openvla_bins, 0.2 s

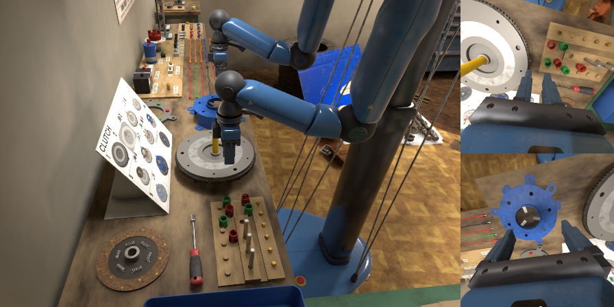R -42 -299 1238, -1 78 63, 10 62 -78, 94. L -4 9 894, -2 78 63, 13 62 -77, 24. Base. Camera 742, 1 -78 -63

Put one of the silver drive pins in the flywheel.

128 128 128 128 128 128 255 139 163 103 128 128 128 64 128 128 128
